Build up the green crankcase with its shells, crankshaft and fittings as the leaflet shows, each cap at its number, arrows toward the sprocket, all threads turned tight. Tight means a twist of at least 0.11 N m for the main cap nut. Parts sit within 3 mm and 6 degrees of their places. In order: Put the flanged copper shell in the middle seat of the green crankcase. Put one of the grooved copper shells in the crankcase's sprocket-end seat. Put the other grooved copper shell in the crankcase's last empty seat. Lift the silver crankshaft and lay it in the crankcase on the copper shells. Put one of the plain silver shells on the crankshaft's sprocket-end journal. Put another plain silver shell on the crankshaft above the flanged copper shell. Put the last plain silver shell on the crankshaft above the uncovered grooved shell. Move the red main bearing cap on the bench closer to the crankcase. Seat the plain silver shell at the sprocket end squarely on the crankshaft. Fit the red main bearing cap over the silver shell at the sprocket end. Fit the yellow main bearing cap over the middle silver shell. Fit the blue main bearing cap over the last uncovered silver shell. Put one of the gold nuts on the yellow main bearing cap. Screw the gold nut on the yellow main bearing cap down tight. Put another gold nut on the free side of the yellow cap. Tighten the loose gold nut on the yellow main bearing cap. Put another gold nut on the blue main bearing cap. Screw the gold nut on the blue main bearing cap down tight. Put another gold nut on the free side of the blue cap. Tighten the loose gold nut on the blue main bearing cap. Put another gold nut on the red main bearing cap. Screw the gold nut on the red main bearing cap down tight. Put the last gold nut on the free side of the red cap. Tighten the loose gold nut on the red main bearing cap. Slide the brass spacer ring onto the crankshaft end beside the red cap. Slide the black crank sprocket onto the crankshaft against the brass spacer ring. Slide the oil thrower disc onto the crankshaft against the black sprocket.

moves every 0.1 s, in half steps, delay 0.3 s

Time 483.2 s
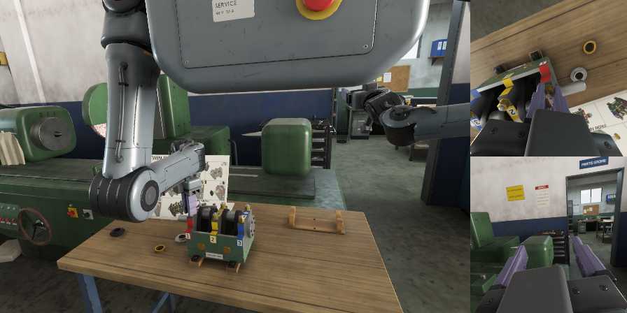C516 R601505464512481597599490486080e643510343 L455598437500600500449500586016e448540350

L504500499498606498500
L504500497498606500500
L503500496498606500500
L503500496496606497500
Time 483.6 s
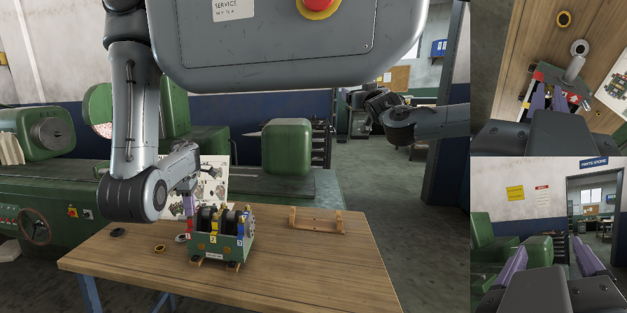C516 R601505464512481597599490486080e643510343 L455598437500600500518500598016e452539347

L503500496496606499500
L503500496496606499500
L503500494496606499500
L501500494498606500500
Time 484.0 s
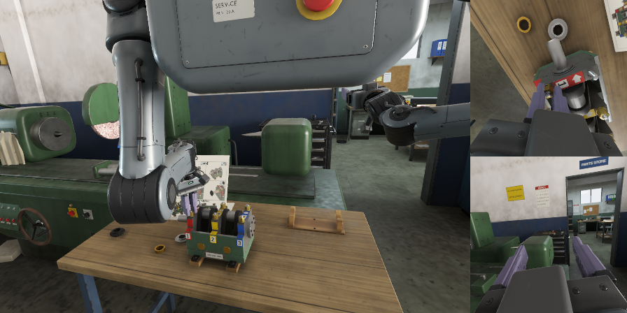C516 R601505464512481597599490486080e643510343 L455598437500600501584500554016e456539346

L501500494498602500500
L501500494496568499500
L501500496498526500500
hold
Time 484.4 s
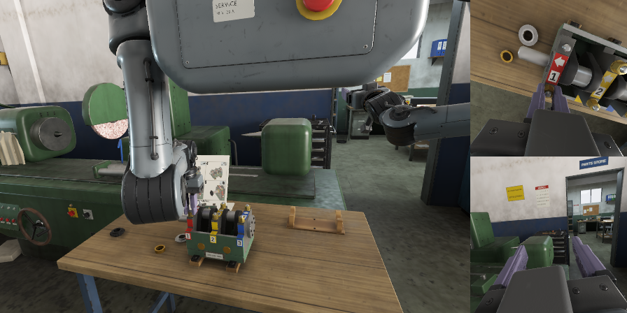C516 R601504464512481597599490486080e643510343 L455598437500600501597500476016e461539347

hold
L500500498500500500500
hold
hold
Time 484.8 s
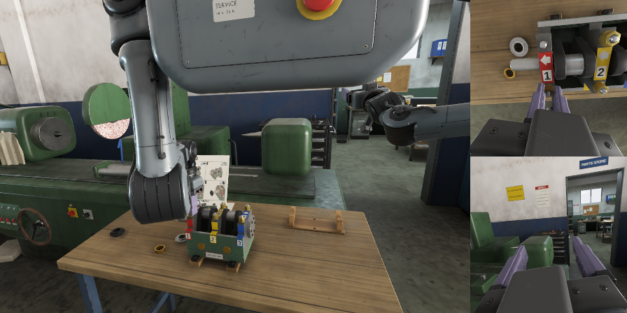C516 R601505464512481597599490486080e643510343 L455598437500600501585500447016e463539347

hold
L500500498500500500500
hold
hold
hold
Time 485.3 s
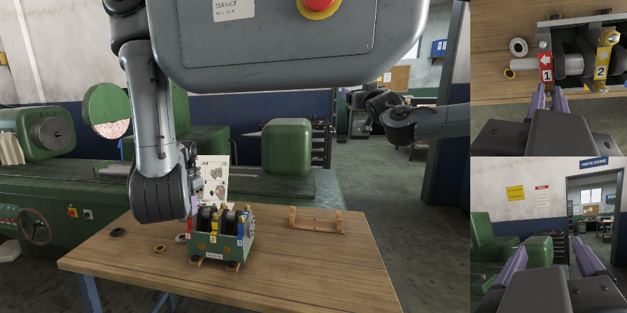C516 R601505464512481597599490486080e643510343 L455598437500600501584500446016e463539347

L500500498500498500510
L500500498498496500509
L499498496
L499498496498496500500
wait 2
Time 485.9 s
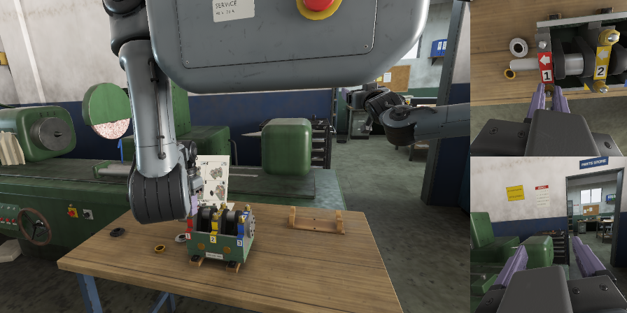C516 R601505464512481597599490486080e643510343 L455598437500600500584500446017e463539347

L500500500500494500500
L500498500500458502500
L500496500500414502500
L500496500500394500500
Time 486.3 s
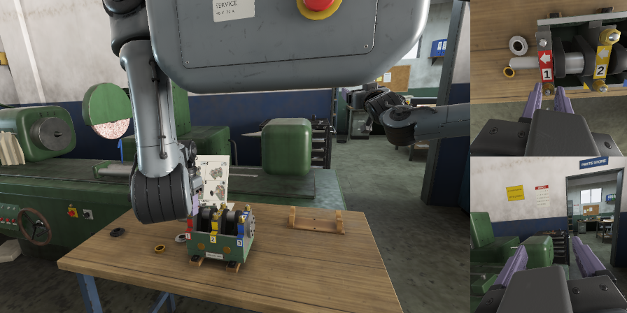C516 R601505464512481597599490486080e643510343 L455598437500600500585500448025e463539347

L500498498502392500500
L500500500502392500500
L500500500500392500500
L502500500500392500500
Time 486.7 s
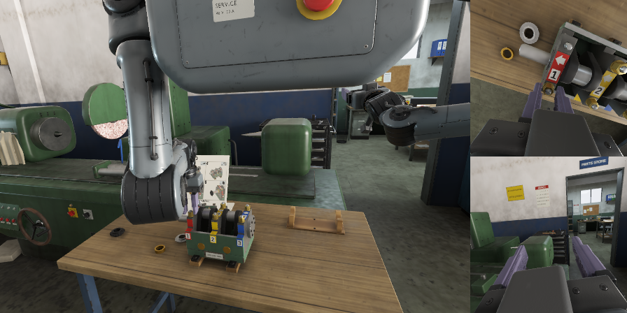C516 R601505464512481597599490486080e643510343 L455597437500600499600500509025e458539346

L500500500500392502500
L498502500500392502500
L500504500502396500500
L502504500502434500500
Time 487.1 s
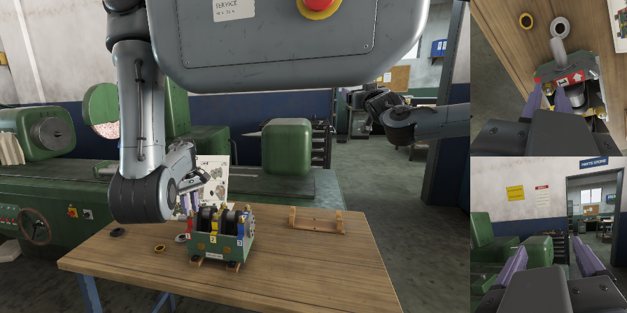C516 R601505464512481597599490486080e643510343 L455597437500600499560500580025e453539347

L500502500500478500500
hold
hold
L500500500500500500475
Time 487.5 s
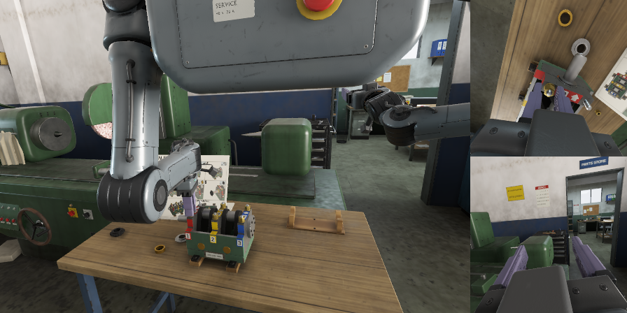C516 R601505464512481597598490486080e643510343 L455598437500600500504500600025e451539348

L500500500
hold
hold
hold
hold
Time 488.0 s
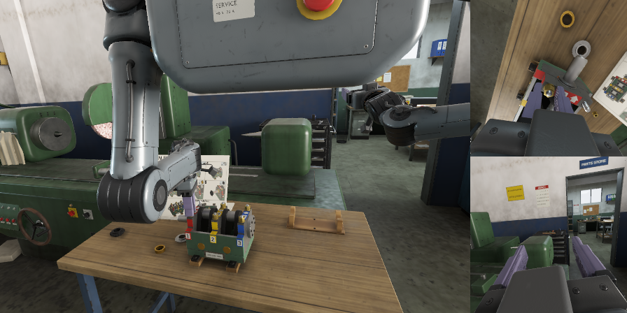C516 R601505464512481597599490486080e643510343 L455598437500600500502500600023e451539348

L501500496498504500500
L501500496498534500500
L501500496498568500500
L501500496498584500500
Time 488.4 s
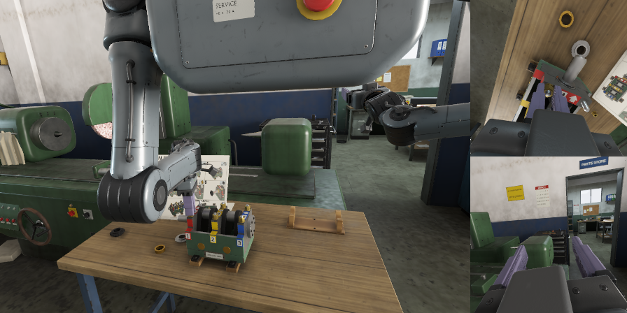C516 R601505464512481597599490486080e643510343 L455598437500600500503500600016e451539348

L501500496498588500500
L501500496498588500500
L501500496498586500500
L501500496498556500500
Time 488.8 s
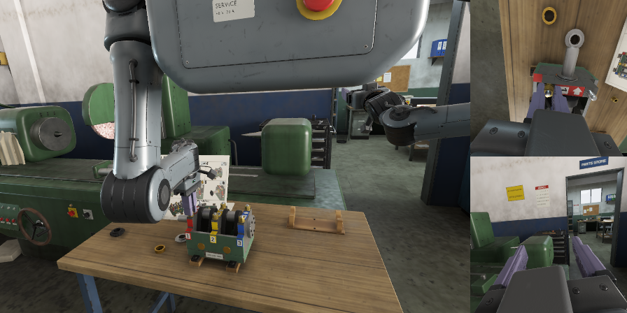C516 R601505464512481597599490486080e643510343 L455598437500600500543500590016e453539347

L500500498498522500500
hold
hold
L500500500500504500510
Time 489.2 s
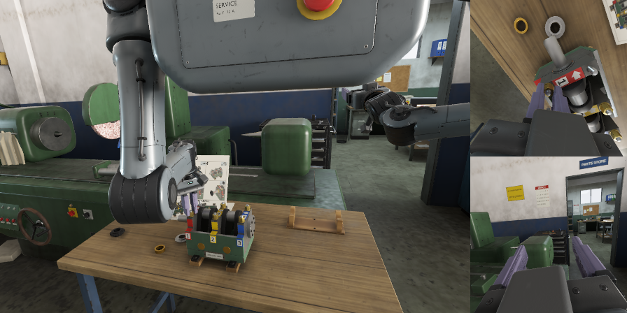C516 R601505464512481597598490486080e643510343 L455598437500600500584500554018e456539346

hold
hold
hold
L500492500
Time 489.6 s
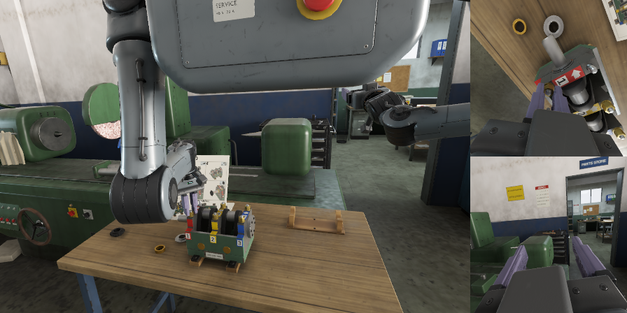C516 R601505464512481597599490486080e643510343 L455598437500600500585500552021e456539346

L500476500
L502464502500498500500
L505460507500496500500
L518468518500488500500
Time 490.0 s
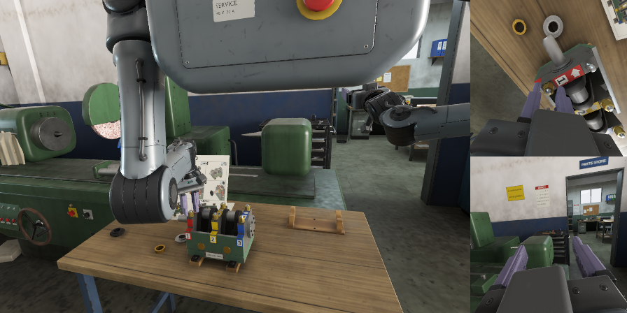C516 R601505464512481597599490486080e643510343 L455595437500600500586500551028e456539346

L538482537500476500500
L551496555500468500500
L558508564500462500500
L562518567500458500500
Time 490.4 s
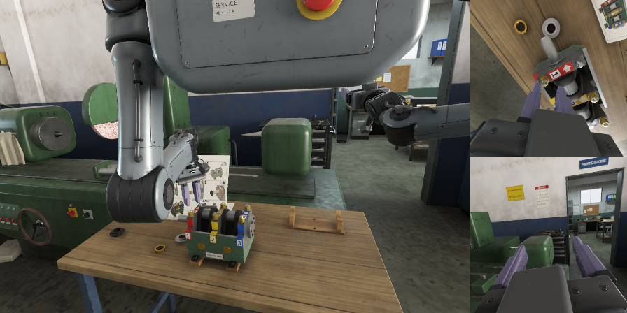C516 R601505464512481597598490486080e643510343 L460589441500600500580500560028e452540351

L562522567500458500500
L560524564502460500500
L558528562502460500500
L550530553502466500500
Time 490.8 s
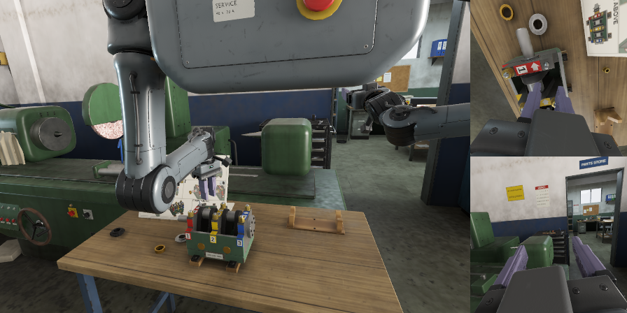C516 R601505464512481597598490486080e643510343 L473592456500600499558501581028e451543369

L534528535500478498500
L518522516500488498500
L507510505
L502502502
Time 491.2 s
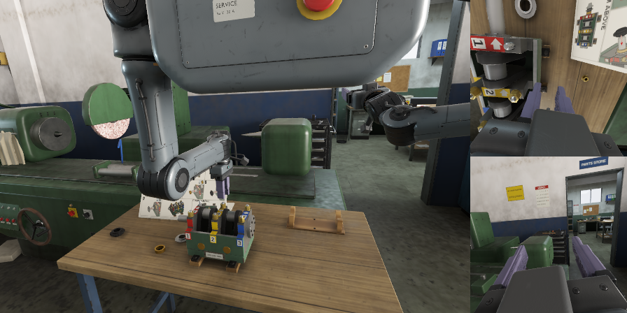C516 R601505464512481597598490486080e643510343 L483598466499600500538501593028e454544380

hold
hold
B504500500
B515501499
B527501497
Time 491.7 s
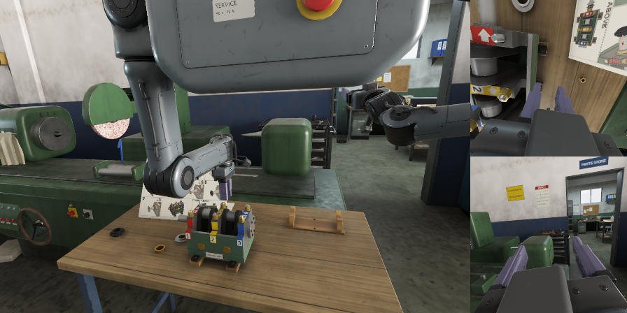C516 R601505464512481597599490486080e643510343 L485600468500600500535500594028e457544382

B532501496
B526501497
B512500499
hold
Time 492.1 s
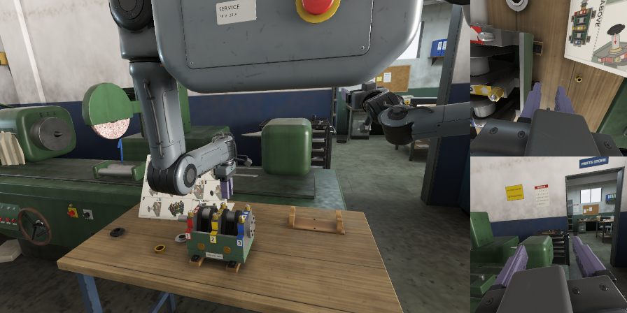C516 R604505471513481597598490485080e646510351 L487600476500600500535500594028e460544392

hold
hold
hold
hold
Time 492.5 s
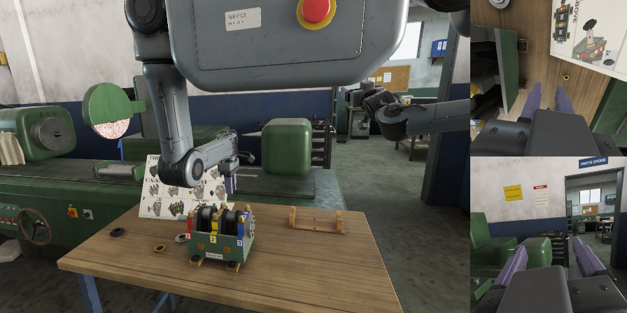C516 R606505476513481597598490485080e647510354 L489600481500600499536500593028e461544395

L502502502500498500509
L510508513500492500500
L525518527500482500500
L538530545500472500500
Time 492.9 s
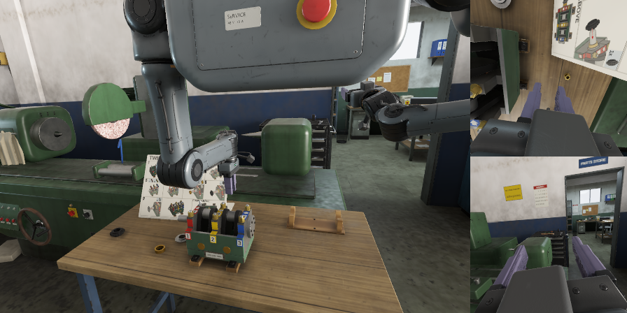C516 R606505476513481597598490485080e647510354 L489600480500600500536500593028e461544395

L547540557502466500500
L540544550502468500500
L528548534502478500500
L512550516502490500500
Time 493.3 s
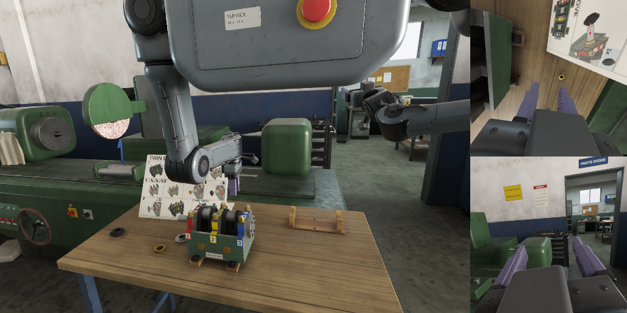C516 R606505476513481597598490485080e647510354 L494604486500600499523501597036e466543402

L503548504500496500500
L498548500
L498546500
L500542500
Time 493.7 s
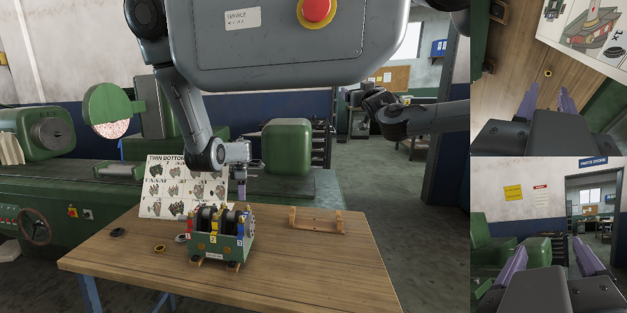C516 R606505476513481597598490485080e647510354 L501614494500600500506500600037e475539411

L500536500
L500520500
hold
hold
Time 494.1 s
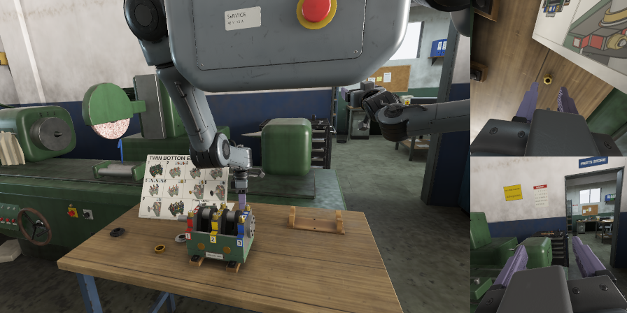C516 R606505476513481597598490485080e647510354 L501625494500600499506501600037e478538414

L500514498
L501526496502498500500
L500532498
L500534498500498500500
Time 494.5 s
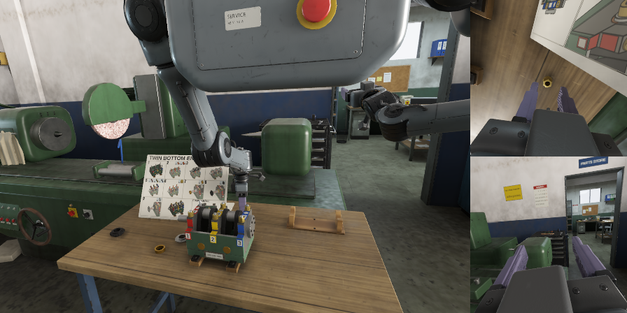C516 R606505476513481597598490485080e647510354 L501627494500600500506500600037e479538415

L500530502
L500522502
L500512500
hold
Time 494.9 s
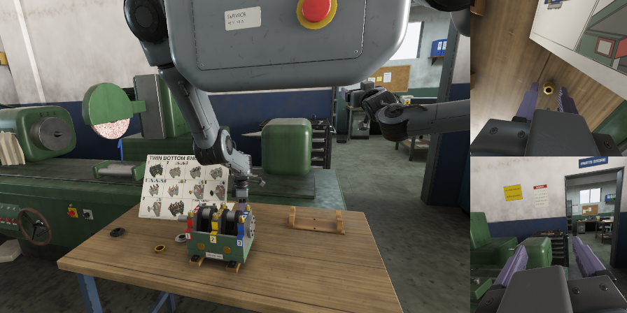C516 R606505476513481597598490485080e647510354 L501635494500600500504500600037e480536419

hold
L500500500500500500464
hold
hold
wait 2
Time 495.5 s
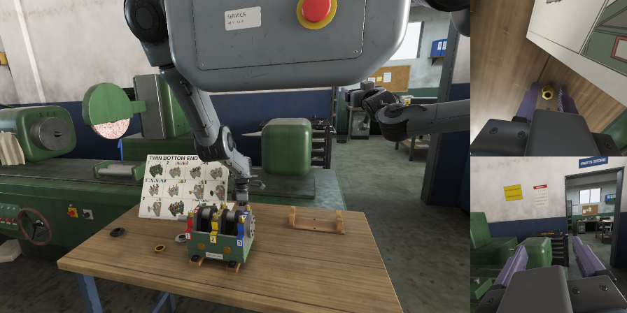C516 R606505476513481597598490485080e647510354 L501637494500600500504500600037e481535420

hold
L500498500
L500482500
L500462498
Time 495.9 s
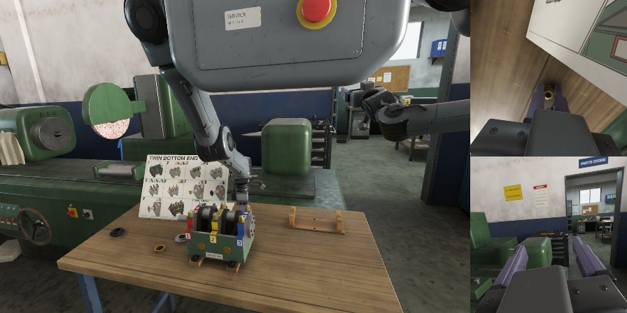C516 R606505476513481597598490485080e647510354 L501637494500600500504500600016e481535420

L500448498
L500440500
L500438502
L500438500
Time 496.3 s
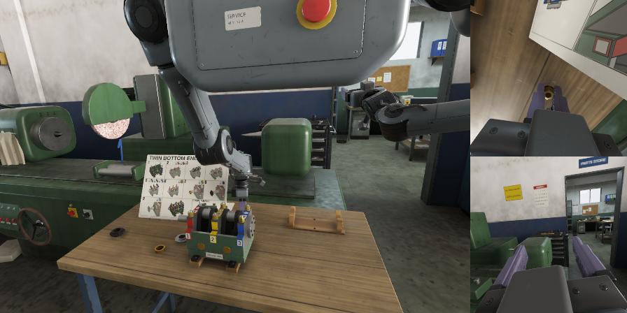C516 R606505476513481597598490485080e647510354 L501630494500600500504500600016e480537415

L498442498
L494444497500498500500
L478446481500488500500
L461446463498478500500
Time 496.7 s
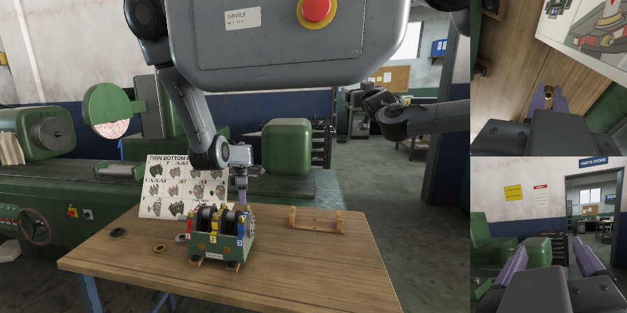C516 R606505476513481597598490485080e647510354 L501617494500600501504499600016e477539411

L446452447498470500500
L437456441500464500500
L434460437500460500500
L432464435498460502500e429504442
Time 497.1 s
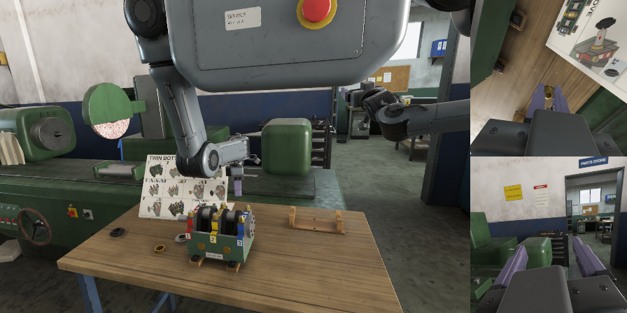C516 R606505476513481597598490485080e647510354 L495605488500600501493499600016e470542405

L432466435498460502500e431498443
L430466434500460500500
L430470434500460500500
L432476437498462500500
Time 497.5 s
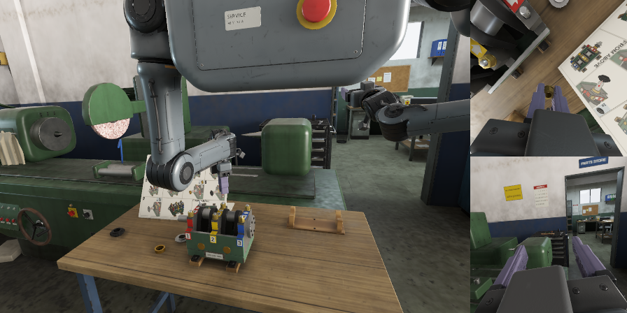C516 R606505476513481597598490485080e647510354 L480596474500600500464500593016e455544393

L442484448498468500500
L457496460500476502500
L477512479500486502500
L491522493
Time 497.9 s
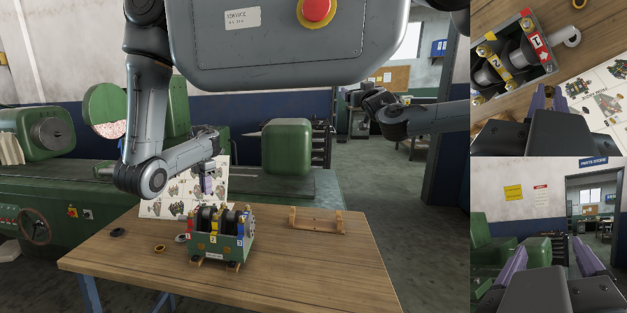C516 R606505476513481597598490485080e647510354 L465590460501600501438500579016e442541379

L500516500
hold
hold
hold
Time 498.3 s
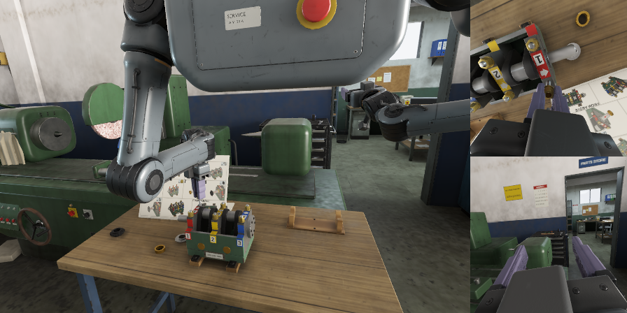C516 R606505476513481597598490485080e647510354 L461593456500600500432500573016e442540373

hold
L502504500
L502508500
L502508500
L500508502
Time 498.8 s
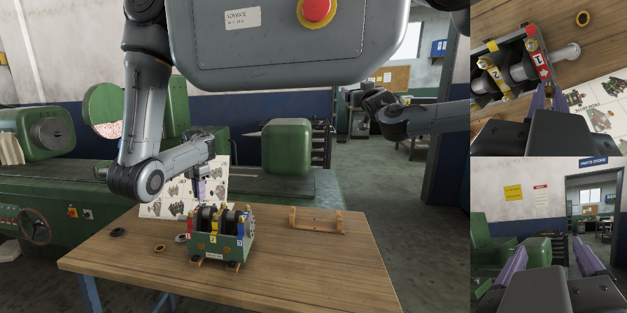C516 R606505476513481597598490485080e647510354 L461593456500600500432500573016e442541373

L498508502
L500508500
L502510500
L502510500
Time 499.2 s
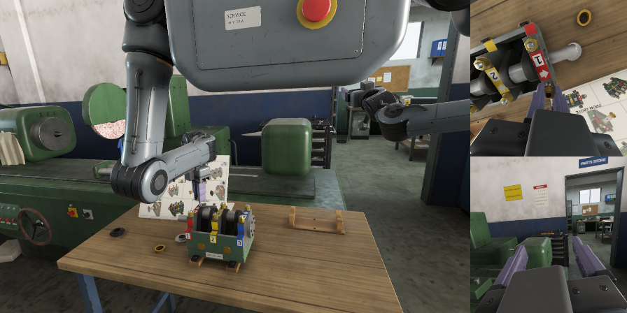C516 R606505476513481597598490485080e647510354 L461595456500600500432500573016e444541373

L500510500
L500508500
hold
L502500502
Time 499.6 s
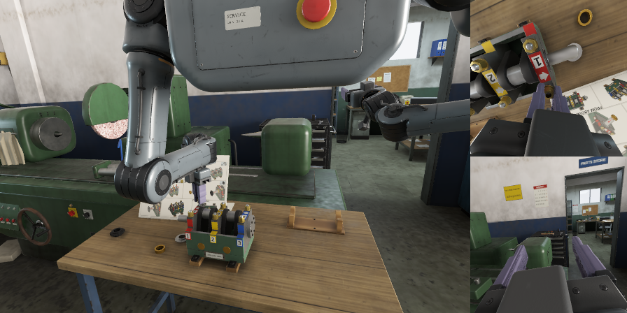C516 R606505476513481597598490485080e647510354 L461597456500600500432500573016e446541372

hold
hold
L502500502500544500500
L502500502500590500500
L502500500500606500500
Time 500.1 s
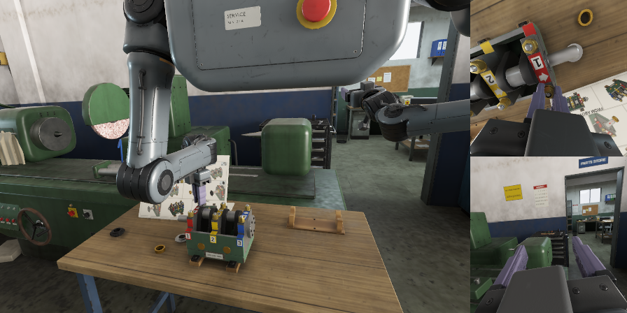C516 R606505476513481597598490485080e647510354 L461598456500600500432500573016e447541372

L502500500500606500500
L502500500498606500500
L502500500498606500500
L502500500498608500500
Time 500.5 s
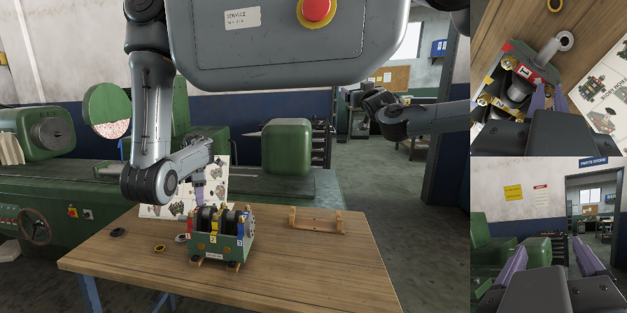C516 R606505476513481597598490485080e647510354 L461598456500600501499499600016e452541368

L502500500498606500500
L502500500498606500500
L502500500498606500500
L502500500498606500500
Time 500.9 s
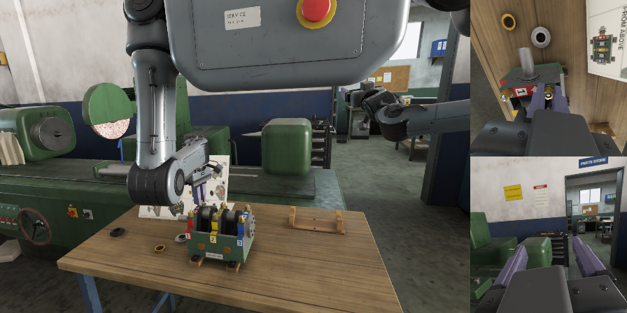C516 R606505476513481597598490485080e647510354 L461598456500600501572500569016e456541365

L500500500498606500500
L500500500498606500500
L500500500498606502500
L500500500500606502500
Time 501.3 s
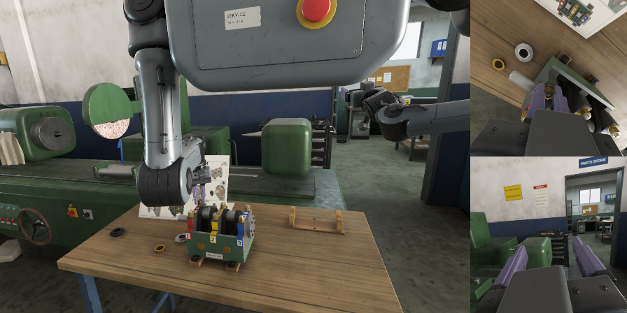C516 R606505476513481597598490485080e647510354 L461598456501600501600500494016e461541365

L500500500500606500500
L500500500498604500500
L500500500500604502500
L500500500500606502500
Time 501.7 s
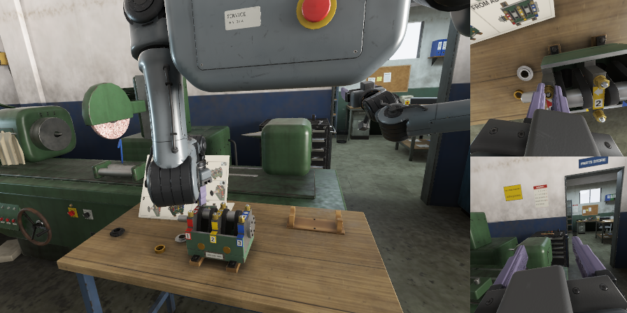C516 R606505476513481597598490485080e647510354 L461598456500600501571500430016e464541365

L500500500498598500500
L500500500498560500500
L500500500500520502500
hold
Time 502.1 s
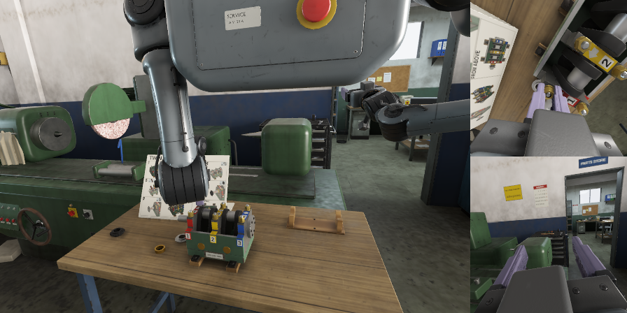C516 R606505476513481597598490485080e647510354 L461598456500600500490500400016e469541369

hold
L500500500500500500510
L500500500500500500509
hold
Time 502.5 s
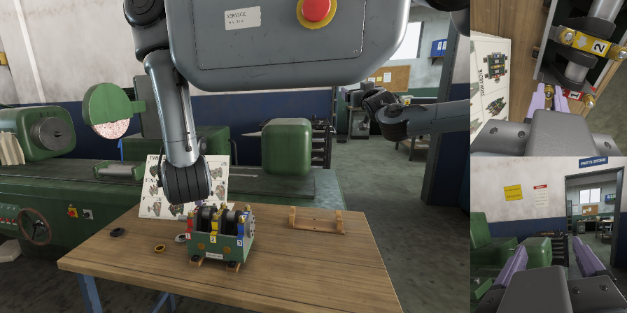C516 R606505476513481597598490485080e647510354 L461598456500600500481500402016e469541369

hold
L500498500500492500500
L498496500500452500500
L500496500500408500500
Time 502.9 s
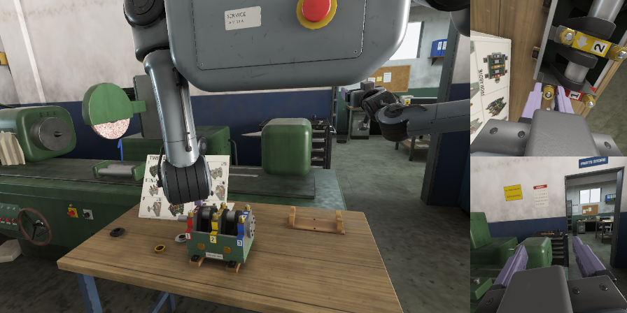C516 R606505476513481597598490485080e647510354 L461598456500600501481501402025e469541369

L500496500500390500500
L500498500500386500500
L500500500500386500500
L500500500502388500500
